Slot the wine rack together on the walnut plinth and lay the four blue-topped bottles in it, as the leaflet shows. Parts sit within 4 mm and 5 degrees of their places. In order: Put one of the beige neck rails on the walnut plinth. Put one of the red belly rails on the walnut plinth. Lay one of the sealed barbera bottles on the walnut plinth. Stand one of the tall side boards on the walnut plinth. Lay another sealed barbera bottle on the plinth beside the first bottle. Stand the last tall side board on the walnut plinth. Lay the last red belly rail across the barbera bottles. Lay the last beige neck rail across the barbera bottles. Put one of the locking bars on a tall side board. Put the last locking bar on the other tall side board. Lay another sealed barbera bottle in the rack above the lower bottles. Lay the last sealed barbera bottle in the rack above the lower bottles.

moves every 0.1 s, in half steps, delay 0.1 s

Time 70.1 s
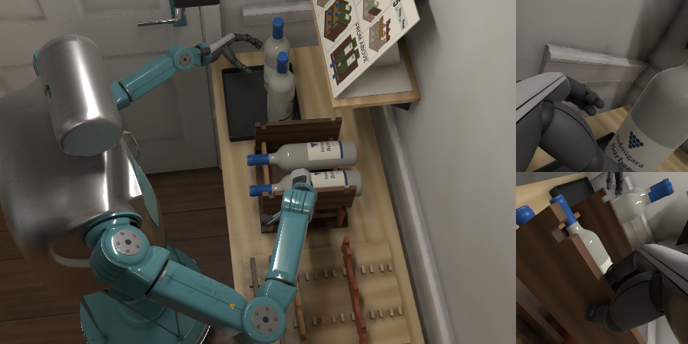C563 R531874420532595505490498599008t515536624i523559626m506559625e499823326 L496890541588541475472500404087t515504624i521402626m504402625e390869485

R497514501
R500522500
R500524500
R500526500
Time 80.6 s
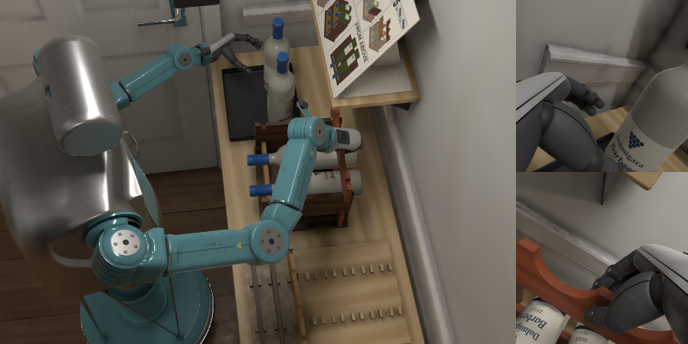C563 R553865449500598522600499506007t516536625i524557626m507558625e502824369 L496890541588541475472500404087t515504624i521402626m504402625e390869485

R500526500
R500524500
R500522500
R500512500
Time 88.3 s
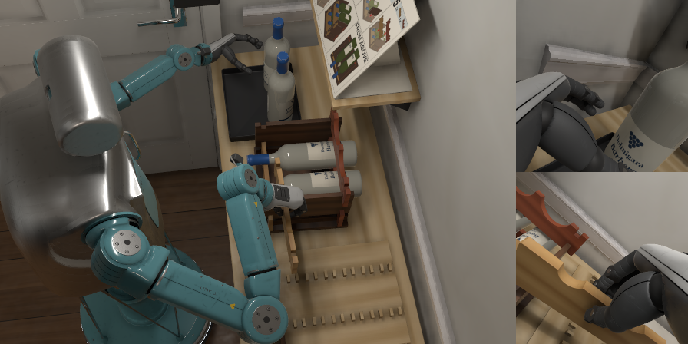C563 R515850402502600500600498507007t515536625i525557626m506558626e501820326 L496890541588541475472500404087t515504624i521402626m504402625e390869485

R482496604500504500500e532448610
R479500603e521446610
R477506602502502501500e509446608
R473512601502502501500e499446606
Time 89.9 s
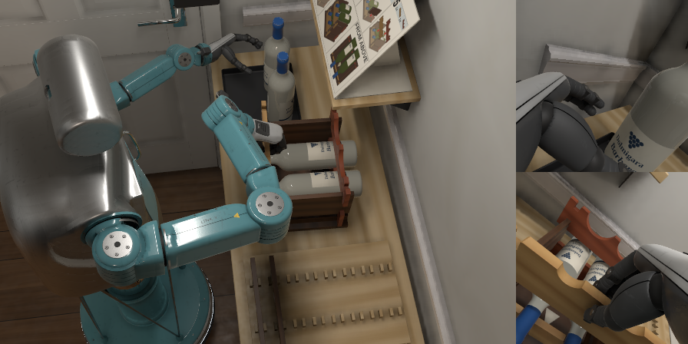C563 R506860446501600502600499503007t515535626i524557627m507558625e505805376 L496890541588541475472500404087t515504624i521402626m504402625e390869485

R502502501
R500506500
R500514500
R500522500
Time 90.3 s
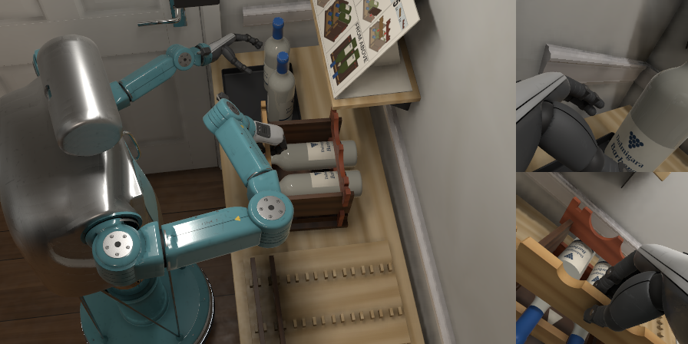C563 R506861446500600504600499505007t515535626i524557627m507558625e505805374 L496890541588541475472500404087t515504624i521402626m504402625e390869485

R500526500
R500528500
R500524500
R498520499
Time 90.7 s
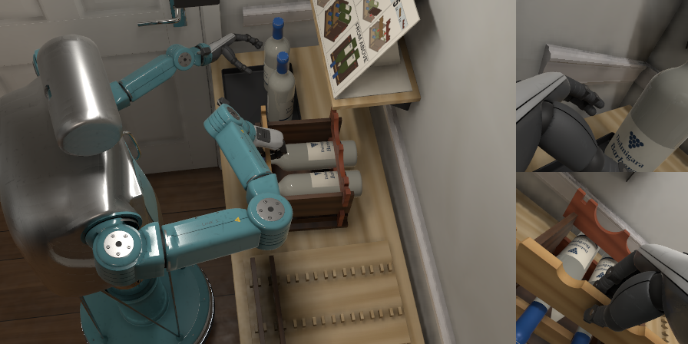C563 R506867446500600504600500504007t515535626i524557627m507558625e504809375 L496890541588541475472500404087t515504624i521402626m504402625e390869485

R500512500
R500504500
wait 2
Rt501508498i499495499m500497499
R500502500t501500500i500500501m500499500
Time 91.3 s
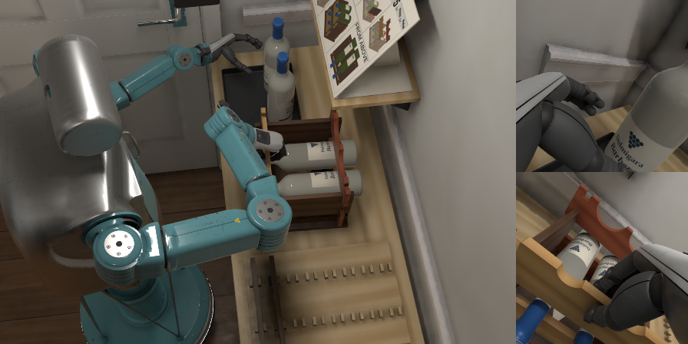C563 R506869446501600505600499504007t515535626i524557627m507558625e504810375 L496889541588541475472500404087t515504624i521402626m504402625e390869485

R500500500t500499500i500501500m500501500
R500496500t500499500i500502500m500502500
R500480500t500498500i500503500m500503500e504482501
R499464497t500498500i500503500m500503500
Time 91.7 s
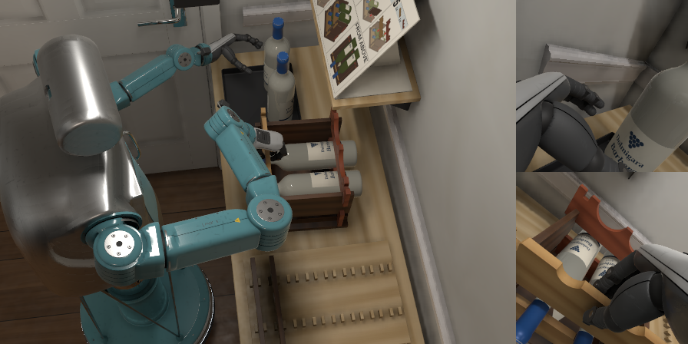C563 R506868446500600504600500504011t515533626i524559627m507560626e504810375 L496890541588541475472500404087t515504624i521402626m504402625e390869485

R499456487t500493499i499508499m500508500
R498456471t500494499
R497468445t500496499i500505499m500504500
R495480421497498501500t500499499i500501499m499500500
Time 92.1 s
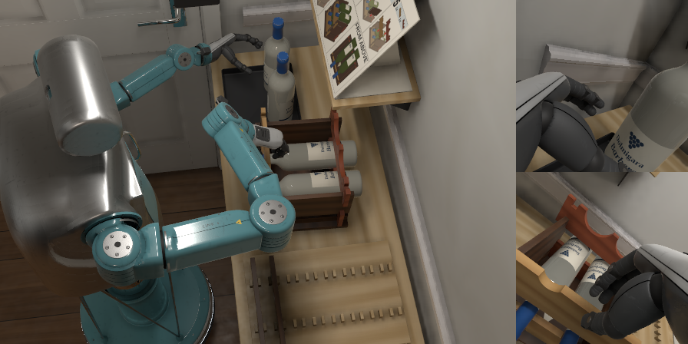C563 R505859442500600505600499504024t515527625i523566626m507567626e506805372 L496889541588541475472500404087t515504624i521402626m504402625e390869485

R495486404e514486416
R497488401498498499500t500501500e510482410
R499496399498498499500
R505508400496496499500
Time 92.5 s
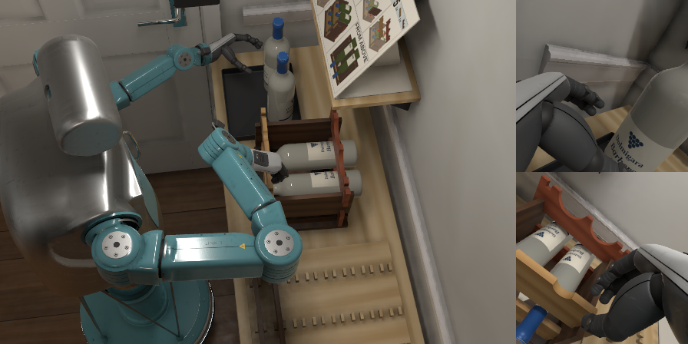C563 R504856422501600504600499506024t515527624i523566626m506566626e509802355 L496889541588541474472500404087t515504624i521402626m504402625e390869485

R517524404
R523540410496496500500
R521556416e474516405
R514564422498498499500e469516416
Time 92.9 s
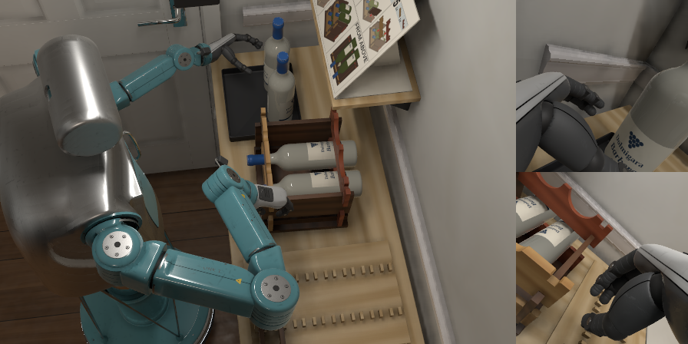C563 R508862402501600502600499509024t515528625i523566626m506566626e506804332 L496889541588541474472500404087t515504624i521402626m504402625e390869485

R507568424e465520423
R505570425e461520428
R504572427498498499500
R504572427
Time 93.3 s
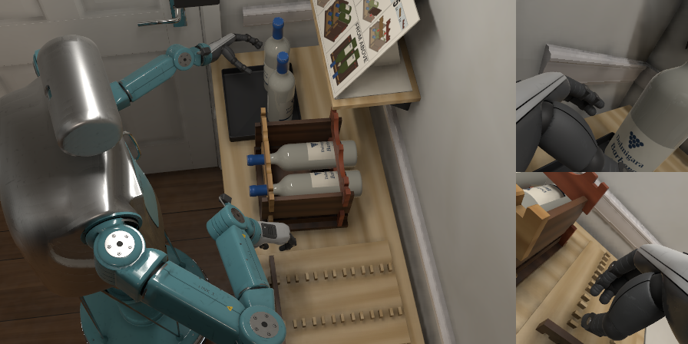C563 R509877385501600501600498510024t515528625i523566626m506566626e498808315 L496889541588541475472500404087t515504624i521402626m504402625e390869485

R505572425
R505570425
R504566431500498500500
R505560442
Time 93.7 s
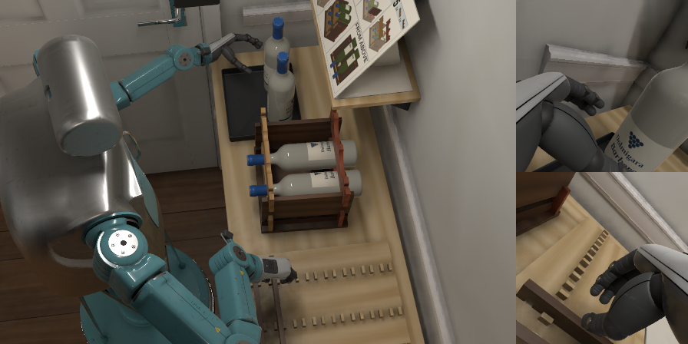C563 R510892369501600500599498511024t515528625i523566626m506566626e489811302 L496889541588541474472500404087t515504624i521402626m504402625e390869485

R508548462
R511532483
R508516496
hold
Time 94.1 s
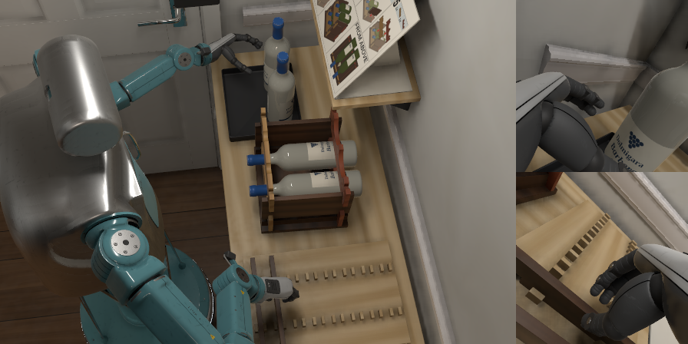C563 R511901363501600500599498512024t515528625i523566626m506566626e484812299 L496890541588541475472500404087t515504624i521402626m504402625e390869485

hold
hold
R500518500e510504512
R500534500t500503500i500497500m500497500
R500538500t500506500i500495500m500494500
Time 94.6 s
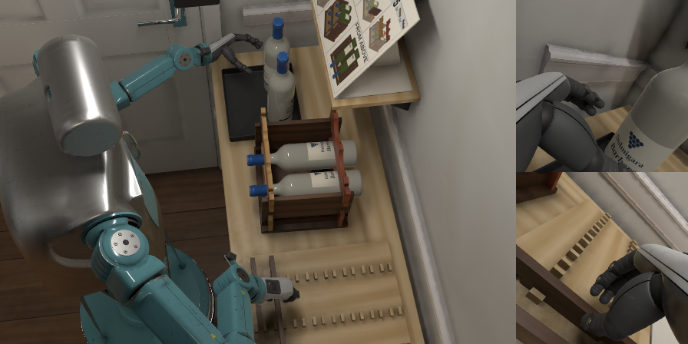C563 R511903363502600500599498511024t515528625i523566626m506566626e485813300 L496889541588541475472500404087t515504624i521402626m504402625e390869485

R498534499i500495500
R500520500498500499500t500505500i500494500m500494500
Rt500505500i500494500m500494500
Rt500505500i500494500m500494500
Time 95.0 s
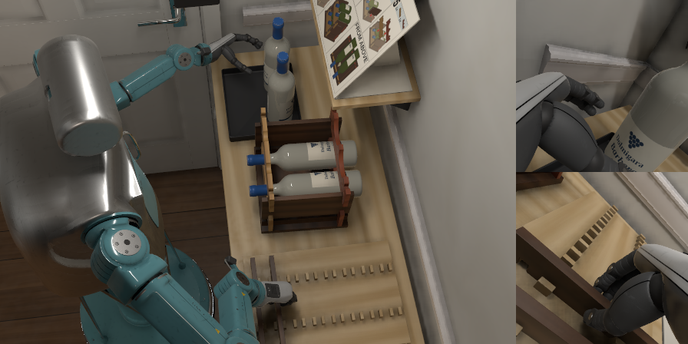C563 R511910363502600500599498511012t515533625i524560626m506560626e487816303 L496889541588541475472500404087t515504624i521402626m504402625e390869485

Rt500502499i500498499m500499499
Rt500507498i500497499m500497498
Rt501512496i499496498m500496497
Rt501514495i499494498m500494497
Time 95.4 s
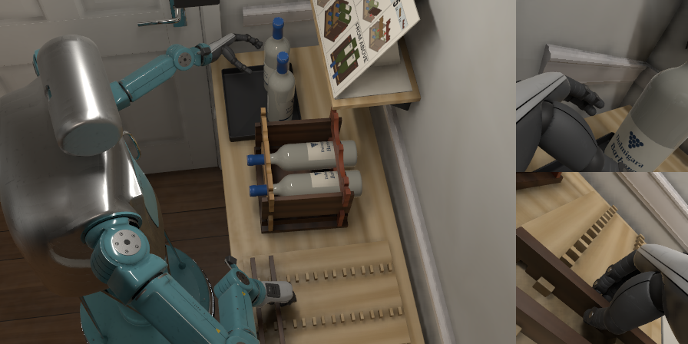C563 R511910363502600500599498511009t515534625i524558626m506558626e487816303 L496890541588541475472500404087t515504624i521402626m504402625e390869485

Rt501513496
R500488500t501513496i499493498m499493497
R500476500
R500472500
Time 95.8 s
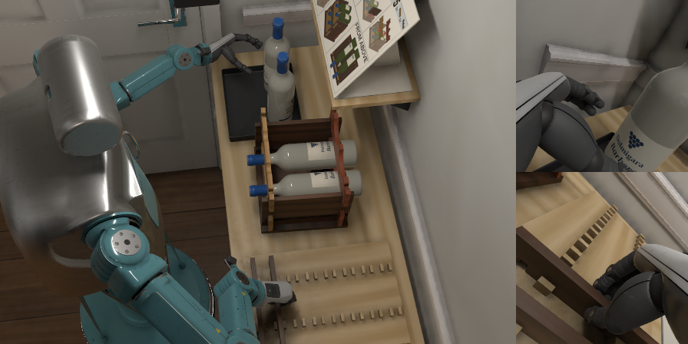C563 R511909363502600500599498511008t515535624i524558626m506558625e487816302 L496890541588541475472500404087t515504624i521402626m504402625e390869485

R500476500
R500486500
hold
hold
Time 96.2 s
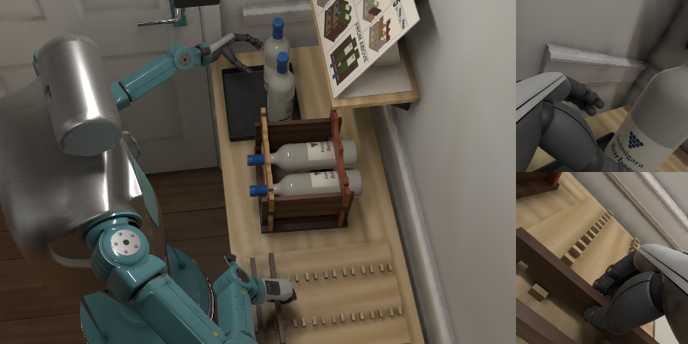C563 R511904362502600500599498511007t515535625i524557626m506558625e486814300 L496889541588541475472500404087t515504624i521402626m504402625e390869485

R501482509500494500500
R502462518500486500500
R502438529500478500500
R503422537500472500500
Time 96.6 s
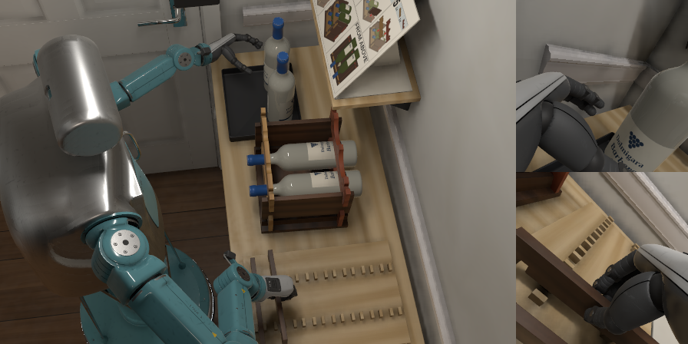C563 R512900364502600500599498516007t515535625i524557626m506558625e485812299 L496889541588541475472500404087t515504624i521402626m504402625e390869485

R503410544500468500500e498458489
R503408544500466500500
R504406546499464502500
R504408546499464502500
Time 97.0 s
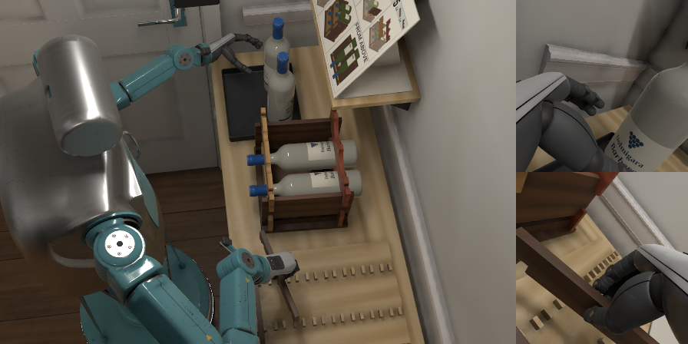C563 R512882373502600500592498538007t515535625i524557626m506558625e484804297 L496890541588541475472500404087t515504624i521402626m504402625e390869485

R504412553500464500500
R506420558500466500500
R509428567500466500500e534462534
R511438573500464500500
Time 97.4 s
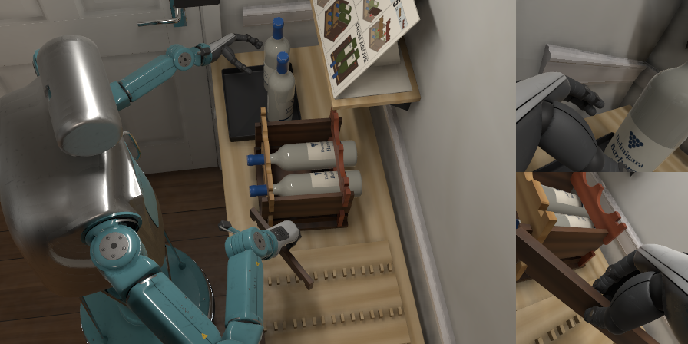C563 R513864384502600500579499561007t515535625i524557626m506558625e486797298 L496889541588541475472500404087t515504624i521402626m504402625e390869485

R514448582499464502500
R516458589501466503500
R518468596502466501500
R517478598502466501500i498493497m500494498
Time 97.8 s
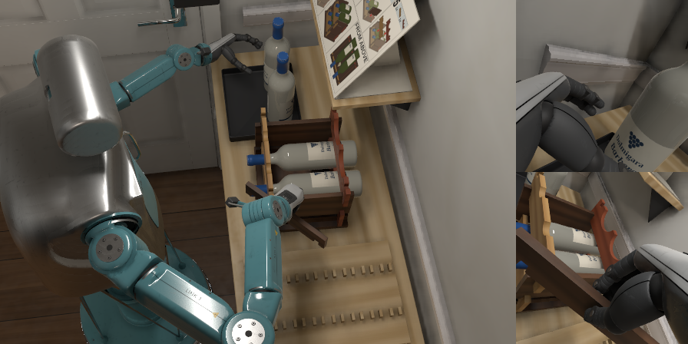C563 R516852401500600500561500579007t515535625i524557626m506558625e496790310 L496889541588541475472500404087t515504624i521402626m504402625e390869485

R518488601502468501500e539482589
R520496601502470501500e534490592
R520498601502472501500e528500591
R520500601502472501500e522508596
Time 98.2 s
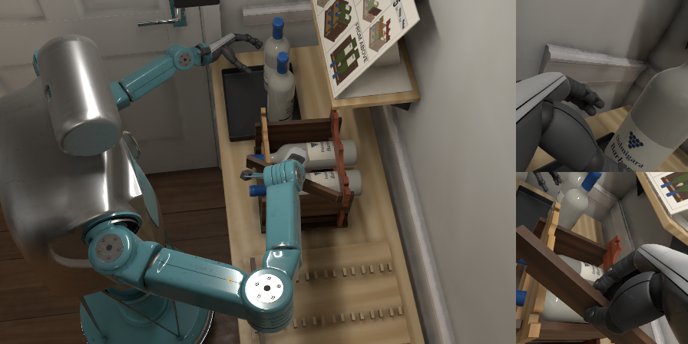C563 R521849423500600501540499592007t515535625i524557625m506558626e505786329 L496889541588541475472500404087t515504624i521402626m504402625e390869485

R517498602504472500500e516512595
R515498604503472499500
R513498603503472499500
R511498602503472499500
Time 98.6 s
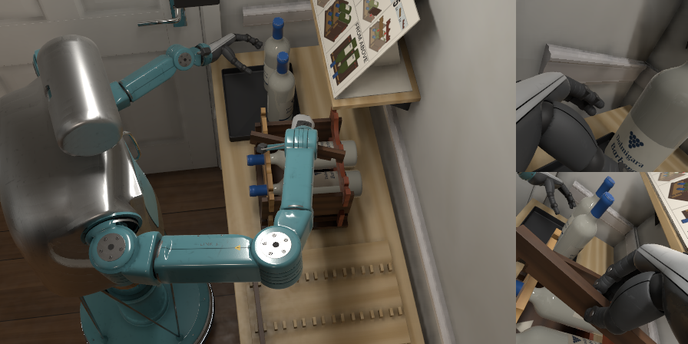C563 R524849445498600502520499598007t515535625i524557625m506558626e509789351 L496890541588541475472500404087t515504624i521402626m504402625e390869485

R509500602501474498500
R508502599501476498500
R505510583503480499500
R505520562501486498500
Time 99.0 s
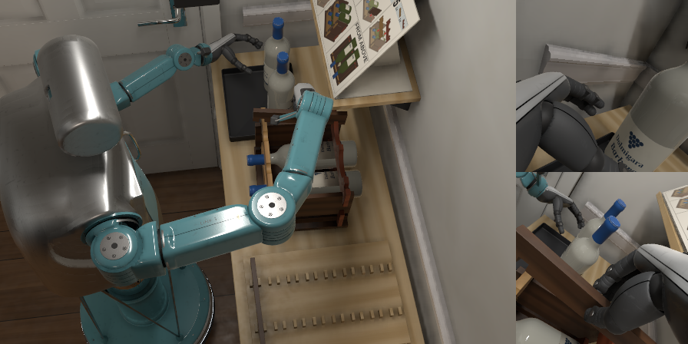C563 R526849467498600502500498600007t515535625i524557625m506558626e505797375 L496890541588541475472500404087t515504624i521402626m504402625e390869485

R505528534501492498500
R501528513
R504518501
R503506499
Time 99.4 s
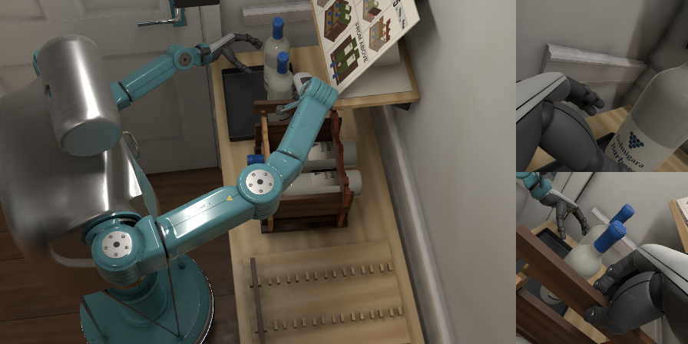C563 R527854476498600502492497600007t515535625i524557625m506558626e500802388 L496890541588541475472500404087t515504624i521402626m504402625e390869485

R500500500501500498500
R500500500
hold
R500502500499500497500
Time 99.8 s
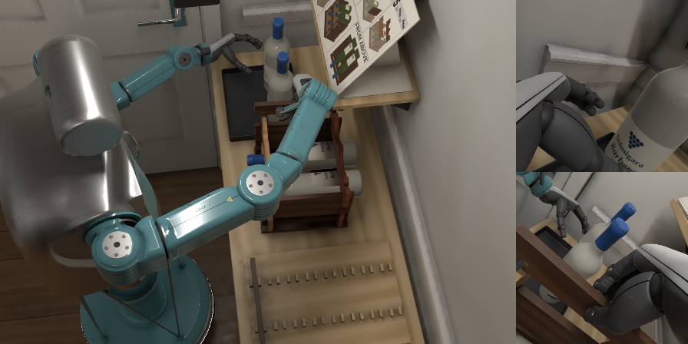C563 R527855476499600503492497600007t515535625i524557625m506558626e500802388 L496890541588541475472500404087t515504624i521402626m504402625e390869485

R500502500500502496500
R499502502500502494500
R499502502500500494500
R499504502
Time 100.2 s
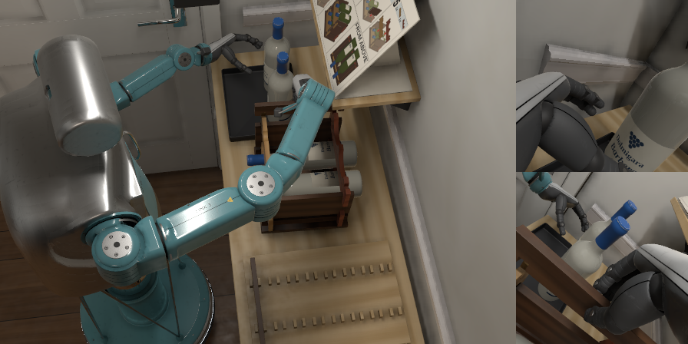C563 R527855476502600503493498600007t515535625i524557625m506558626e500802387 L496890541588541475472500404087t515504624i521402626m504402625e390869485

R500506500e500496500
R500514500
R500522500
R500530500
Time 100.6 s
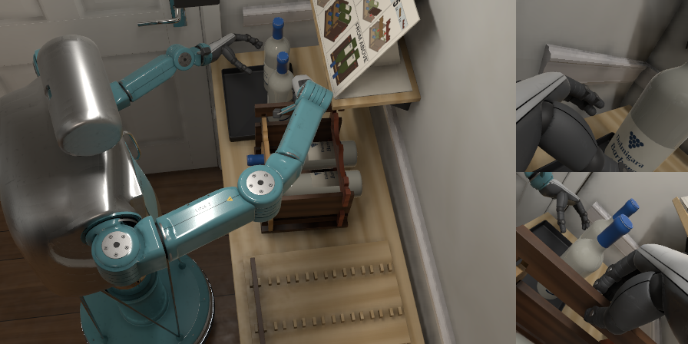C563 R527857476503600503493498600007t515535625i524557625m506558626e500802387 L496889541588541475472500404087t515504624i521402626m504402625e390869485

R500528500
R500524500
R500520500
R500512500
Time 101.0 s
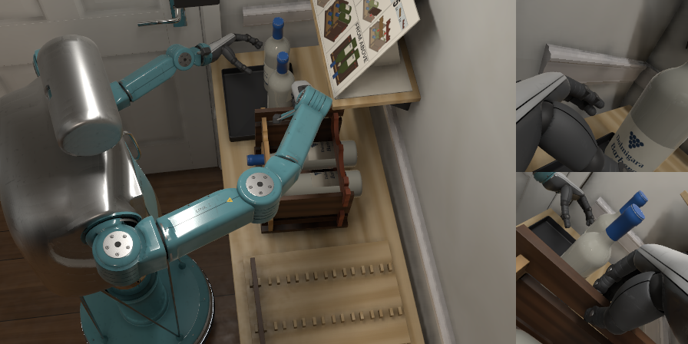C563 R527863476503600502493498600007t515535625i524557625m506558626e499806388 L496890541588541475472500404087t515504624i521402626m504402625e390869485

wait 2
Rt501507498i499497499m500497498
R500502500t500499500i500499500m500499500
R500500500i500501500m500501500
R500496500t500499500i500502500m500502500
R500480500t500498500i500503500m500503500
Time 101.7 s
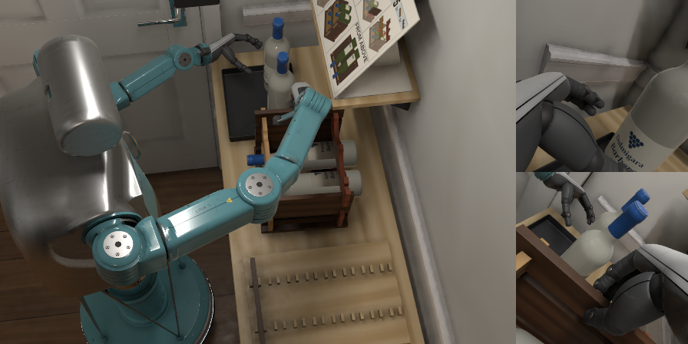C563 R527864476503600502493498600010t515533625i524558626m506559626e499806388 L496890541588541475472500404087t515504624i521402626m504402625e390869485

R500464496500502500500t500498500i500503500m500503500
R500460483500506500500t500494500i500506500m500507500
R498464465500510500500t500495500
R497476439500516500500t500497500e534458419
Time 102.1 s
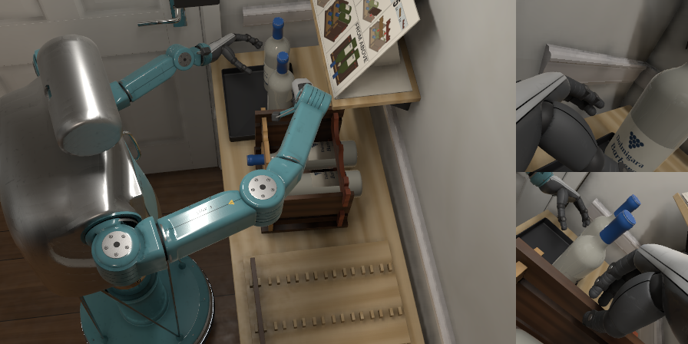C563 R527857474503600502496498600020t515529625i524563626m506564626e501803385 L496890541588541474472500404087t515504624i521402626m504402625e390869485

R494488414499524502500m500501500e535454400
R490494400499528502500e527452393
R487496397501528503500e516454393
R487498397500530504500e507464396
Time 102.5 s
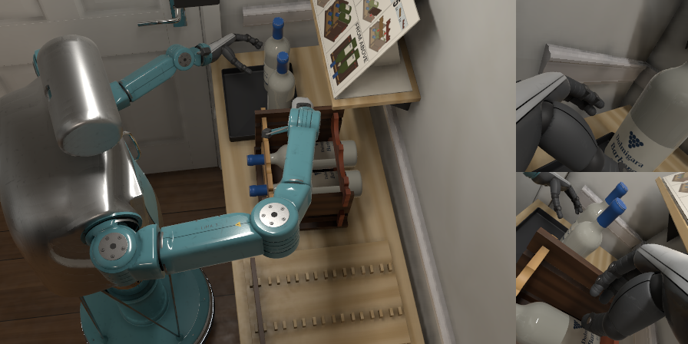C563 R526854456504600502514498599024t515528625i524565626m506566626e508793365 L496889541588541474472500404087t515504624i521402626m504402625e390869485

R485504398499532504500e500476404
R483512398497532501500e494486408
R482518399499532502500e489496410
R479526402499534502500
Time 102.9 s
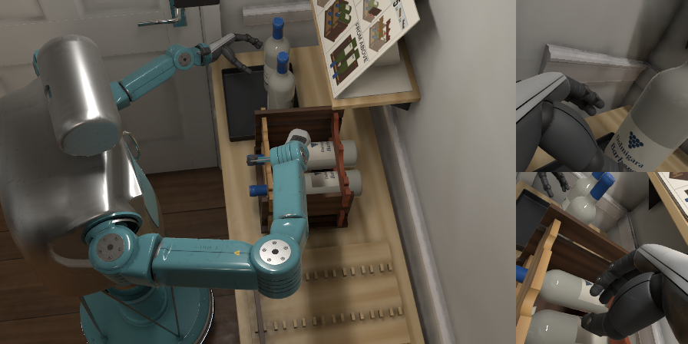C563 R522856433503600501536498593024t515528625i524566626m506566626e508787343 L496889541588541474472500404087t515504624i521402626m504402625e390869485

R478532404497534501500
R477536406497534501500
R477540408500536500500
R476544410500536500500
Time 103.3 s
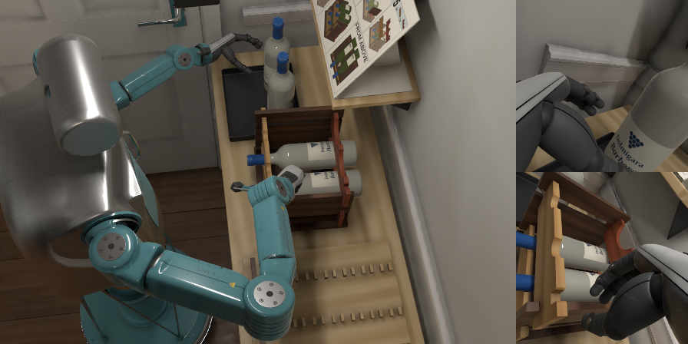C563 R517863413503600500559498581024t515528625i524566626m506566626e504792325 L496890541588541474472500404087t515504624i521402626m504402625e390868485

R475546414500534500500
R473548417499534502500
R472552421499536502500e469530452
R473556424500536500500e471528464
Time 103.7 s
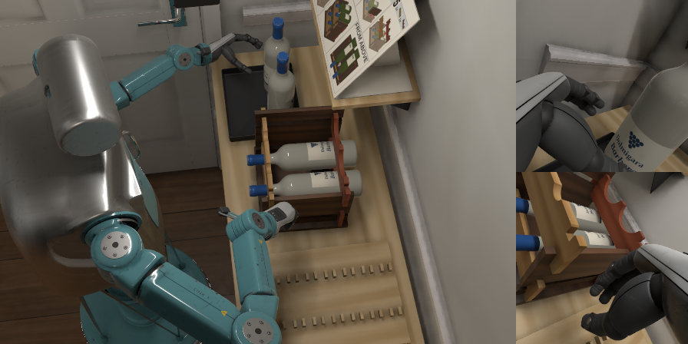C563 R511873394503600500578498563024t515528625i524566626m506566626e496800310 L496889541588541474472500404087t515504624i521402626m504402625e390868485

R472558427500534500500e470532467
R471556429499534502500
R472558427499536502500
R472558427500536500500
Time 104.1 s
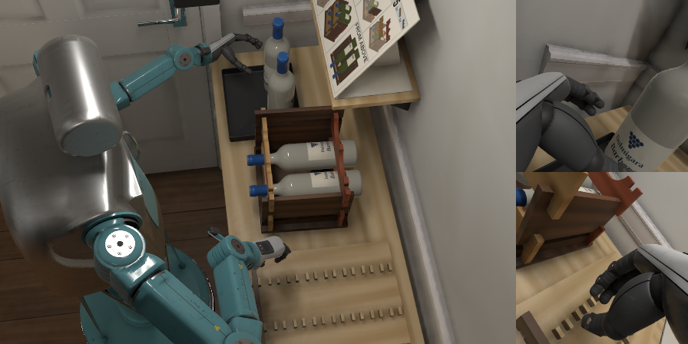C563 R505885379502600500591498541024t515528625i524566626m506566626e490807302 L496889541588541475472500404087t515504624i521402626m504402625e390869485

R471558429500534500500
R472554436500530500500
R479546447500526500500
R492538465499518502500
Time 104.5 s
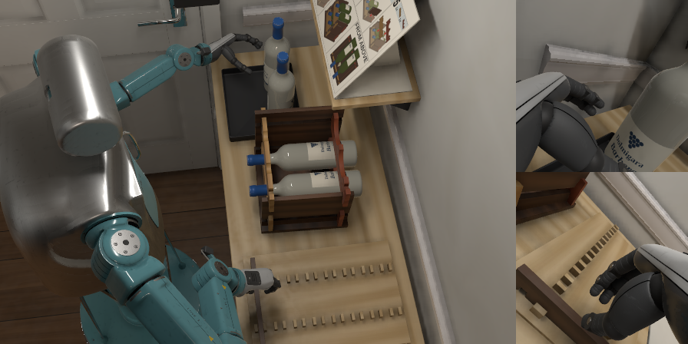C563 R499896365502600500598498518024t515528625i524566626m506566626e483812297 L496889541588541474472500404087t515504624i521402626m504402625e390869485

R504530484499508502500
R506516496
R502506501500500500500
hold
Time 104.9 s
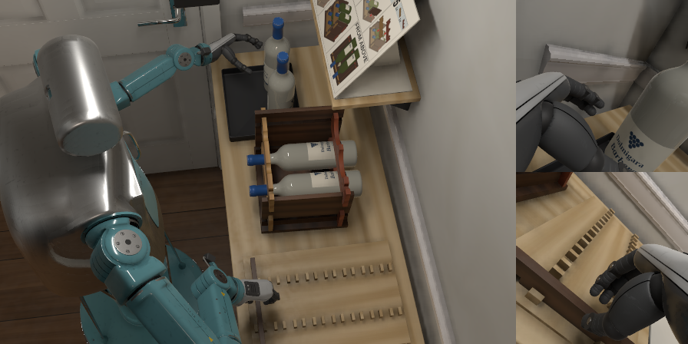C563 R499902361502600500599498512024t515528625i524566626m506566626e482814297 L496890541588541475472500404087t515504624i521402626m504402625e390869485

R500500500
R500502500 L503500499
R500518500e509506510 L514500497
R500534500t500505500i500497500m500496500e513514518 L526500493
R500538500t500507500i500494500m500494500 L538502489e530498500
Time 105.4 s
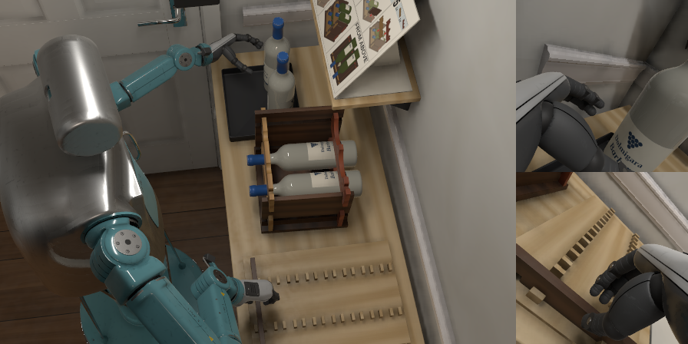C563 R499903361502600500599498512024t515528625i524566626m506566626e483815298 L497889541588541475472500404087t515504624i521402626m504402625e391869484

R498534499m500494500 L545502487t500497500i500502500m500503500e532496506
R500520500t500506500i500494500m500494500 L548502486t500494500i500505500m500505500e538496501
Rt500506500i500494500m500494500 L548502486m500505500e540496496
Rt500501499m500496499 L538500489t499495500i500504500m500505500
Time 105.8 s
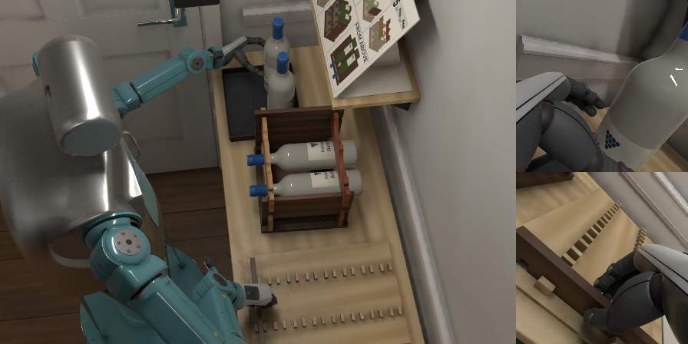C563 R499910361502600500599498512011t515534625i524560626m506560626e485818301 L506890538588541474472500404082t516501624i521404626m504405625e398868485

Rt501506498i499498499m500497498 L526500493t499495500i500504500m500505500
Rt501511496i499496498m500496497 L512500496t500495500i500504500m500505500
Rt502515495i499496497m500495497 Lt500495500i500504500m500501500
Ri499495498 Lt500494500m500502500
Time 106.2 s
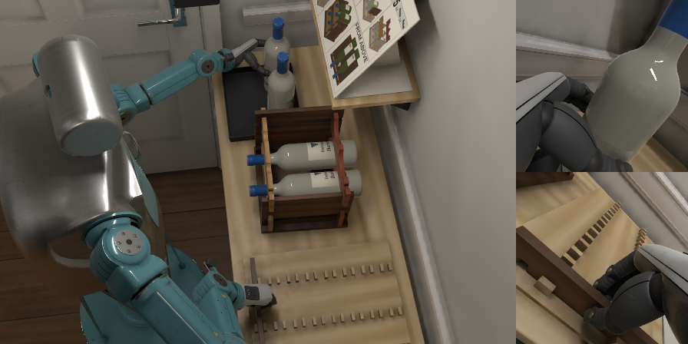C563 R499910361502600500599498512008t515535625i524558626m506558626e485818301 L512890536588541475472500404072t515496624i521409625m504409625e404868484

R500496500t501513496i499494498 Lt501481499i499512500m500507499
R500486500i499493498m499494497 Lt502468497i499520500m500512499
R500476500 Lt502465495i499523499m500513499
R500474500 Lt502464494i499525498m500515498
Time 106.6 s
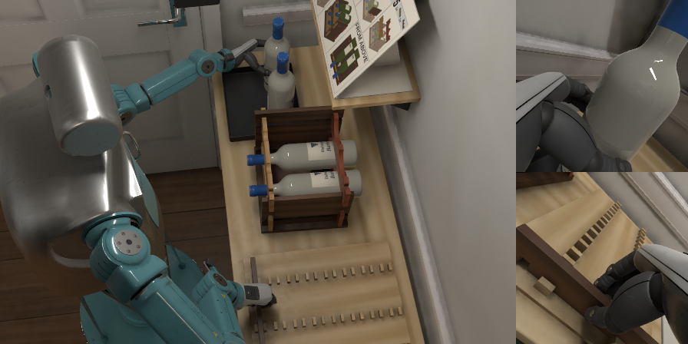C563 R499909361502600500599498512008t515536624i524558626m507558625e484818300 L512890536588541475472500404069t515493624i521410625m504410625e404868484

R500478500 L500498500
R500488500 L502490501
R500496500 L502478501t503465494e500500500
L500464500e496498505
